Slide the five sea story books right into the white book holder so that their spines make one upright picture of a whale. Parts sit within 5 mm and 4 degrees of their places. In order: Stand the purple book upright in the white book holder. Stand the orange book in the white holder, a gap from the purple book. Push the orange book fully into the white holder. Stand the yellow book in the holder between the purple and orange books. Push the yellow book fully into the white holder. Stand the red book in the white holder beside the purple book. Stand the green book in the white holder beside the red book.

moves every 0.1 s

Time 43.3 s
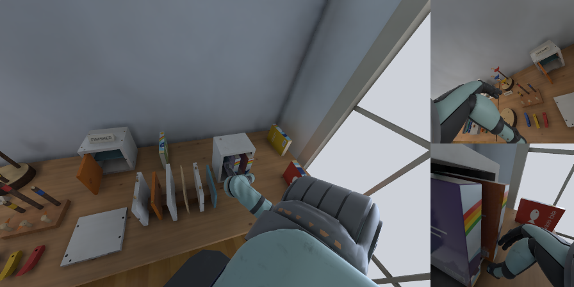C542 R541650353485582555597501526038t513514604i518565606m504565605e578622272 L370549259500600500571500429081t513510603i518411604m503410605e383536175 E455540

R501498509
R503498506
R504499504i500499499
R504499502
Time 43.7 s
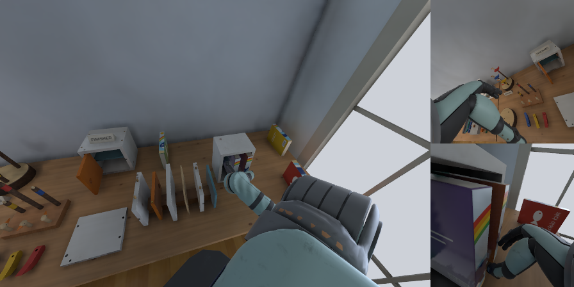C542 R542650356485582555597501526037t513514604i517563605m504565605e578622274 L370549259500600500571500429081t513510603i518411604m503410605e383536175 E455540

Ri501501500
hold
Ri501503501
R501499501
R502499500t500497500i501507501m500503500
R503499496t500492500i501514500m500508500
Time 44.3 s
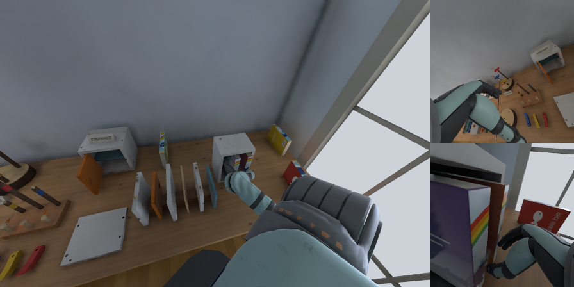C542 R542650356485582555597501526038t513514604i517564605m504565605e579622274 L370549259500600500571500429081t513510603i518411604m503410605e383536176 E455540

R505498491t500491500i501516499m500509500
R512493490499501499500i500507499
R521488493498503498500i500501500
R532482496496505497500i499497500
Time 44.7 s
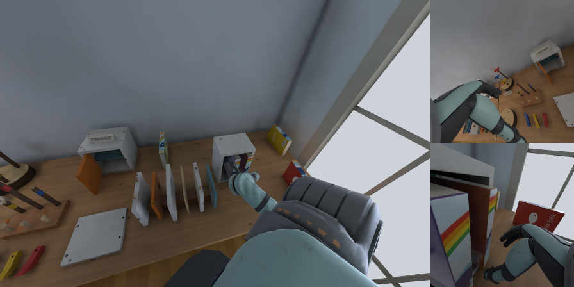C542 R548647353487583554597500524057t513505604i518576605m504574605e582620271 L370549259500600500571500429081t513510603i518411604m503410605e383536175 E455540

R540477499495507496500
R544475503495508496500i500499500
R546475505494508496500
R547475508494508496500
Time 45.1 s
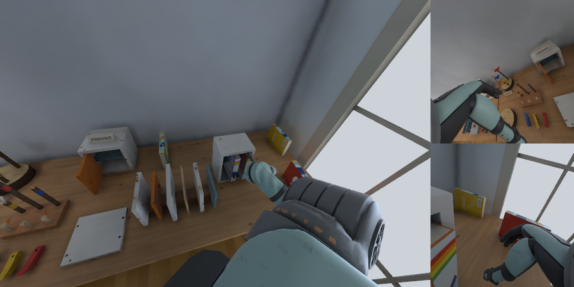C542 R567637354497588548599496514057t513505604i518574605m504574605e591614273 L370549259500600500571500429081t513510603i518411604m503410605e383536175 E455540

R547476512493508497500
R546478518492507499500
R545481523492506500500
R545482524491507501500
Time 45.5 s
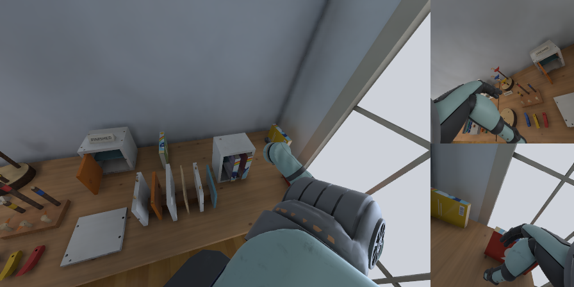C542 R587628361503593537600495504057t513505604i518574605m504574605e598607281 L370549259500600500571500429081t513510603i518411604m503410605e383536175 E455540

R546483523490508502500
R547484522489509502500
R548484520488510502500
R549483519488510503500
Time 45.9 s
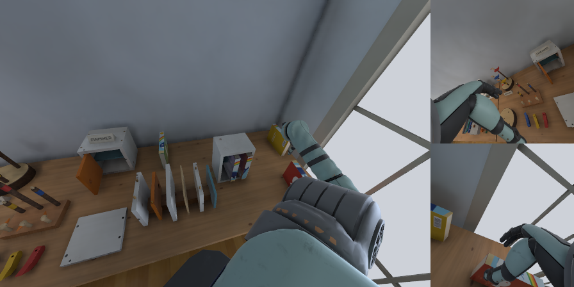C542 R608622371503598519600499491057t513505604i518574605m504574605e603596294 L370549259500600500571500429081t513510603i518411604m503410605e383536175 E455540

R549484518488510503500
R546485515489510502500
R540486513491508501500
R529489509494505500500
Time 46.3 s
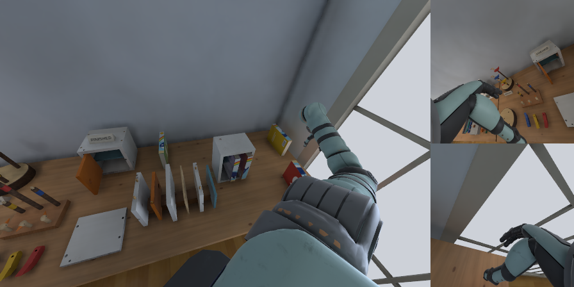C542 R627616378499600502597501477057t513505604i518574605m504574605e602584308 L370549259500600500571500429081t513510603i518411604m503410605e382536175 E455540

R518493504
R509496501500501499500
hold
R501498498500500499500
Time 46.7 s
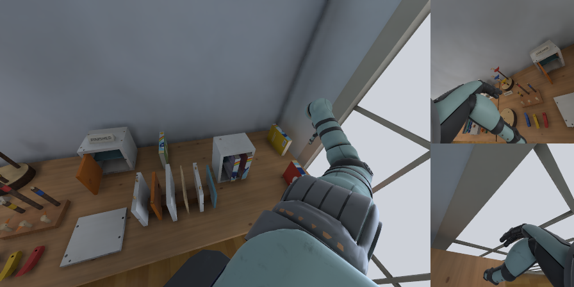C542 R632614379499600500597501474057t513505604i518574605m504574605e601582312 L370549259500600500571500429081t513510603i518411604m503410605e382536175 E455540

hold
hold
B495496506
R500498499 B487490517
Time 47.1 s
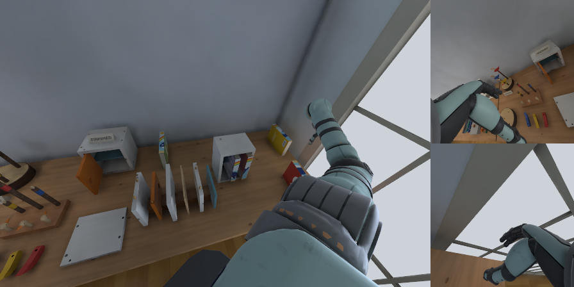C543 R633614379500600500597500474057t513505604i518574605m504574605e602582311 L370549259501600500571499429081t513510603i518411604m503410605e384536175 E455540

B478483529
B470476539
B462470549
B457465556
